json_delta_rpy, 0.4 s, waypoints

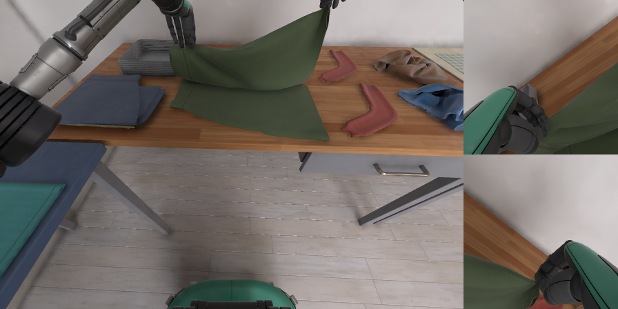R 777 -239 1044, 25 -1 -97, 97 -1 25, 0, tips 16 52 119, 17 58 126, 4 50 123, -12 50 122, -28 52 109. L 775 121 952, 20 2 -98, -98 -4 -20, 0, tips 17 -48 120, 21 -60 125, 4 -57 125, -12 -53 122, -28 -54 109. Base. Head 0 35. Camera 211 0 1150, 61 0 -79, 0 -100 0

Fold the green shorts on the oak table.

{"right": {"position": {"x": -5.9, "y": 0.6, "z": -2.8}, "rotation": {"roll": -0.1, "pitch": 0.0, "yaw": -0.1}, "thumb": {"thumb_x": 3.3, "thumb_y": 16.9, "thumb_z": -9.9}, "index": {"index_x": 2.8, "index_y": -19.7, "index_z": -8.3}, "middle": {"middle_x": 0.8, "middle_y": -2.5, "middle_z": -2.1}, "ring": {"ring_x": 0.0, "ring_y": -0.1, "ring_z": 0.0}, "little": {"little_x": 0.1, "little_y": 0.0, "little_z": 0.0}}, "left": {"position": {"x": -2.8, "y": -0.1, "z": -0.9}, "rotation": {"roll": 0.0, "pitch": -0.5, "yaw": -0.5}, "thumb": {"thumb_x": 1.4, "thumb_y": -18.7, "thumb_z": -10.1}, "index": {"index_x": -0.9, "index_y": 18.5, "index_z": -7.7}, "middle": {"middle_x": 0.6, "middle_y": 7.8, "middle_z": -3.9}, "ring": {"ring_x": 0.0, "ring_y": -0.2, "ring_z": -0.1}, "little": {"little_x": 0.1, "little_y": 0.0, "little_z": 0.0}}, "base": {"forward": -0.1, "left": 0.0, "turn_left": 0.0}}
